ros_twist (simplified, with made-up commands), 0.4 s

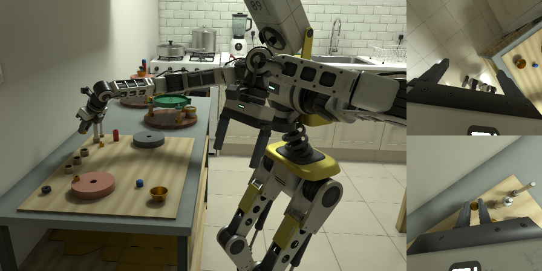R 639 -470 87, 36 -45 -82, -78 -62 0, 18. L 396 280 253, 30 6 -95, 21 -98 0, 110. Base. Camera 776 880 575, -41 -83 -37, -90 44 2

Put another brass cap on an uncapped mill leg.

right_twist: {linear: {x: -0.073, y: -0.043, z: 0.165}, angular: {x: 0.00, y: 0.00, z: 0.55}}
right_gripper: {position: 0.000}
left_twist: {linear: {x: 0.000, y: 0.000, z: 0.000}, angular: {x: 0.00, y: 0.00, z: 0.00}}
left_gripper: {position: 0.110}
cmd_vel: {linear: {x: 0.000, y: 0.000}, angular: {z: 0.000}}
